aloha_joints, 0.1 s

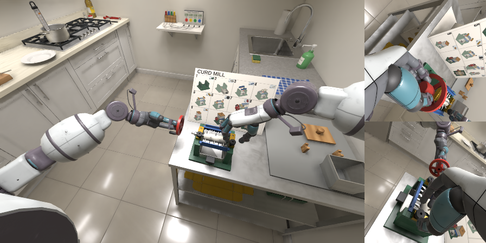R joints 98 63 -104 125 99 -44 -27, 480 -141 1058, 0 0 -100, 16 99 0, 34, tips 21 31 153, 34 85 154, 9 85 154. L joints 23 54 -30 114 97 -53 92, 535 115 1031, -13 -99 -1, -50 6 86, 21, tips 21 -38 153, 34 -81 154, 8 -80 154. Torso joints 567. Base. Camera 106 13 1545, 65 11 -75, 16 -99 0
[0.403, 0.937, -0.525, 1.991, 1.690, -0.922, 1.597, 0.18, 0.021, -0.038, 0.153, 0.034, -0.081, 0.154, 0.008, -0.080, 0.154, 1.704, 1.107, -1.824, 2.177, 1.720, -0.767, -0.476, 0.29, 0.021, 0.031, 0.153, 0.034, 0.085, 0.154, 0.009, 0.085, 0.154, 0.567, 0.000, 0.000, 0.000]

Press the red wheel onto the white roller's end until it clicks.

[0.387, 0.888, -0.566, 1.966, 1.634, -0.893, 1.584, 0.05, 0.025, -0.069, 0.141, 0.031, -0.063, 0.149, 0.008, -0.065, 0.148, 1.704, 1.108, -1.824, 2.177, 1.720, -0.767, -0.476, 0.29, 0.021, 0.031, 0.153, 0.034, 0.085, 0.154, 0.009, 0.086, 0.154, 0.568, 0.000, 0.000, 0.000]
